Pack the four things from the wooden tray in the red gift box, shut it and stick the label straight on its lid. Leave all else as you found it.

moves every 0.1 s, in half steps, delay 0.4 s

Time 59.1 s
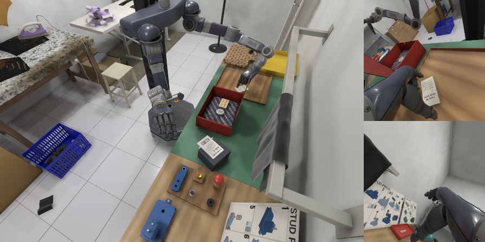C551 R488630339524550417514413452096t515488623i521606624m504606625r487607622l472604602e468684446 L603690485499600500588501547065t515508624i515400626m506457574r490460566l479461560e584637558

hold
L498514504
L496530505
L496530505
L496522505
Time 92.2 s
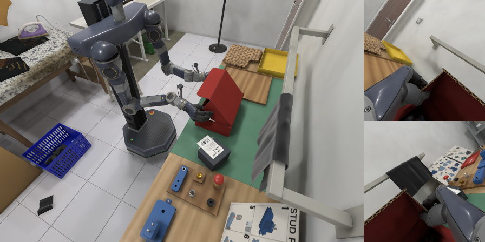C551 R533666399599509495497480402001t516540624i520557627m504554625r487556621l473550609e413696441 L563666463567509427427520435001t515461624i523444627m504447625r488440621l472451609e468694541

Rt499507498i500488496m500499499 Lt500488495i497517493
Rt500502499i500496499
Rt500499500i500501500m500501500r500501500l500501500
Rt500498500i499502500m500502500r500503500l500503500
Rt500497500i499503499m500504500r500504500l500504500
Rt500495500i499503499m500504500r500505500l500505500 Lt500490497
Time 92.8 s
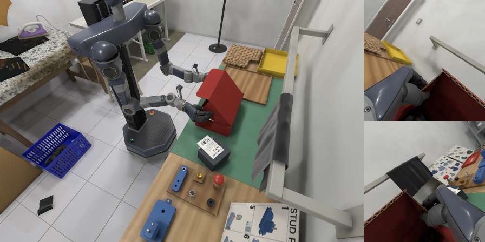C551 R533666399600509495497480402001t515539624i521557627m504554625r487556621l473550609e412696441 L563666462568508427427520435000t515461624i521444627m504447625r488440621l472451609e466694541

Rt500491500i500512499m500509500r500508501l501512500
Ri501508499r500506501l500513500
Rt500495501i501505499
Ri501498500m500502501l499506500
R494498501t500498501i500498500m500502501r500502500l500504500
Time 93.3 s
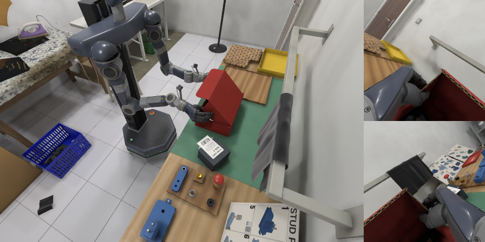C551 R533667400599509497499480402011t515535624i520562626m504559625r487561621l473555609e412696441 L563666462567508426427520435001t514461624i520444627m504447625r488440621l472451609e466694541

R475500507t500498500
R451502512t500498500m500502500r500502500l500502500
R433498498
R427494477498500501500t500498500i500501500r500502500l500502500
R432484455494496505500m500501500l500501500
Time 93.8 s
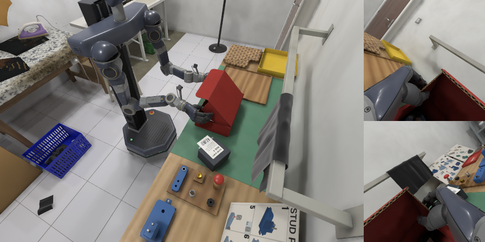C551 R533667400599510497499480402025t515528625i521568626m504566626r487567622l473569609e411696441 L563666462567509426426520435001t514461624i520445627m504447625r488440621l472451609e466694541

R443474445488492512500t500497500i500503500m500502500r500502500l500502500
R465468459484490517500t500498500i500502500 Lt500489496i500518493m501500500
R486468480480490518500t500499500i500501500m500501500
R500468491476488520500t500498500i500502500m500502500r500502500l500502500
R506468495475486523500t500500499i501500500m500500499r501500500l500500499 Lm500503498
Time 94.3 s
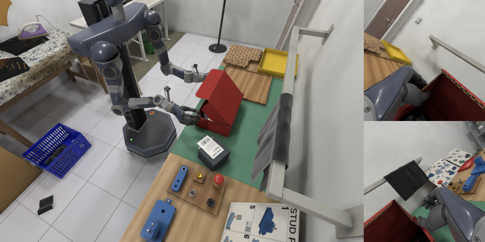C551 R515665394599513498501477403028t515525625i521568626m504568625r487569622l473571609e396695439 L563666462567509426426520435001t514461624i520445627m504447625r488440621l472451609e466694541

R507466497476486525500t500497500i500503500m500503500r500503500l500503500
R509468500476484525500t500499500i500501500m500501500r500501500l500501500
R509468500474484525500t500496500i500503500m500504500r500504500l500504500e582496514
R508468498474486525500t500499500i500501500m500501500r500501500l500501500
R509466500474484524500t500497500i500503500m500503500r500503500l500503500
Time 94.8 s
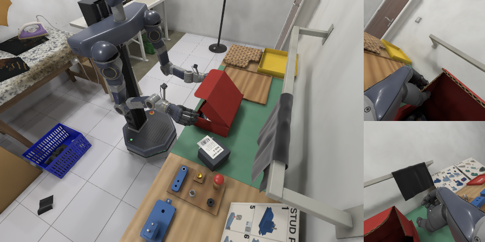C551 R513657390595532505518460410033t515523624i521571626m504570625r488571622l472573609e400696441 L562667461567510426426520436000t517462624i525446627m505448624r488440621l472451609e466694541

R507466497474484524500t500499500i500501500m500501500r500501500l500501500
R507466497474486525500t500496500i500503500m500503500r500503500l500503500
R508468498474486525500t500499500i500501500m500501500r500501500l500501500
R510468498476486525500t500496500i500504500m500504500r500504500l500504500
R511468499476486525500t501500500i500501500m500501500r500501500l500501500
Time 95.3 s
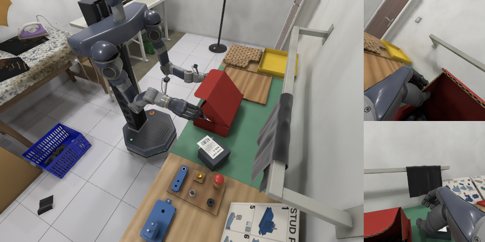C551 R516649389584554508541447426040t515520624i521574626m504574625r487575622l472577609e422694443 L563667461567510426426520436000t517463624i525446627m505449623r488440621l472451609e466694541

R511468504474486525500t500496500i500504500m500504500r500504500l500504500
R512468506474486525500t500499500i500501500m501500500r500501500l501500500
R514468511476486525500t500495500i500504500m500504500r500504500l500504500
R517468516476486525500t500499500i500500499m500501500r500501500l500501500
R522470532476488525500t500494500i500505500m500505500r500505500l500505500
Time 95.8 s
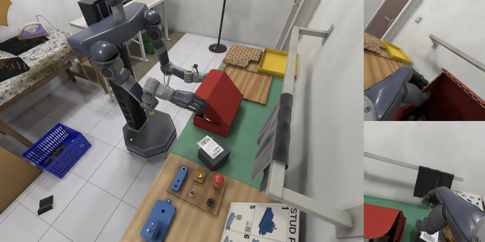C551 R518641389568573503563444446046t515517624i521577626m504578625r487578622l472580609e445685437 L563667461567510426426520436000t517463624i525446627m505449623r488440621l472451609e466694541

R528472546479490525500t500499500i500501500m500501500r500501500l500502500
R534478568484496523500t500494500i500506500m500506500r500506500l501503500
R538488586492502515500t501500500i500501500m500501500r500501500l500502500
R543498599498508510500t500494500i500506500m500506500r500506500l501503500
R542502602501510506500t500499500i500501500m499500500r500500499l500503500
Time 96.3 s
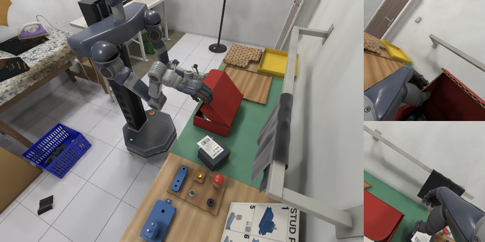C551 R523634394549587491581451468056t515512624i521582625m504582625r487583622l472585609e459674429 L563667461567510426426520436000t517463624i525446627m505449623r488440621l472451609e466694541

R541502600501510506500t500494500i500506500m500506500r500506500l500505499
R540502598503510505500t500499500i500501500m500501500r500501500l500501500
R535504588502508504500t500495500i500505500m500505500r500505500l500504499
R525502568501506502500m500503500
R515500541501504502500 Lt500487496i494517493
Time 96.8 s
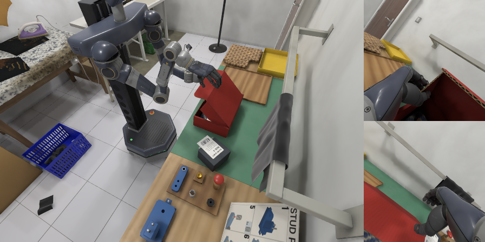C551 R533632418537592485585460466064t515507624i521586625m504586625r487587621l473590609e465668438 L563667461567510426426520436000t517463624i525446627m505449623r488440621l472451609e466694541

R505500515
hold
Lt498488496i500515494
hold
hold
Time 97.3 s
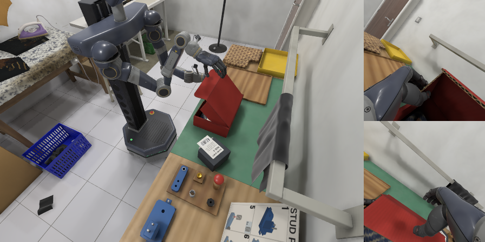C551 R541633436532593484584464460075t515502624i521592625m504591625r487592621l473594607e468664447 L562667461567510426426520436000t517462624i521447626m505449623r488440621l472451609e466694541

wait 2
R499500498
Lt497488496
hold
R497498499
R497502499
R494516496501502502500
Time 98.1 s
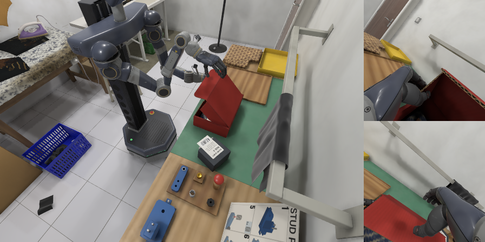C551 R541633436532593484584464460075t515502624i521592625m504592625r487592621l473594607e468664447 L562667461567509426426520436000t516462624i518447626m505449623r488440621l472451609e466694541

R490534494504506505500
R490542494504506505500
R496542495503502505500t500501500r500499500l500499501
R500542496503502507500t500506500i500497500m500498500 Lt496488496
R506544493504502509500t500510500i500495500m500497500r500498500l500498501
R511544490503500507500t500515500i499492500m500495500
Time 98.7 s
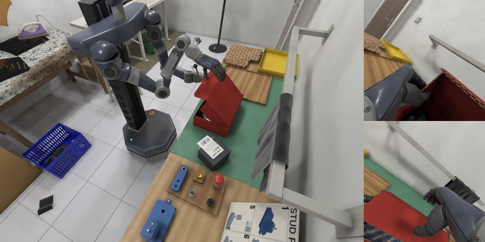C551 R540639435530594485584466457075t515502624i521592625m504592625r487592621l473594607e466666447 L562667461567509426426520436000t516462624i518447626m505449623r488440621l472451609e466694541

R515538489503500505500t500510500m500496500r500496500l500498501
R514528491t500512500i500494500m500495500
R510520493498500496500t499499500i501500500m500499500r500495500l500495501
R505514496497500493500t499497500m500499500l500497500
R501510497497500493500t499498500i500500499r500495500l500497500
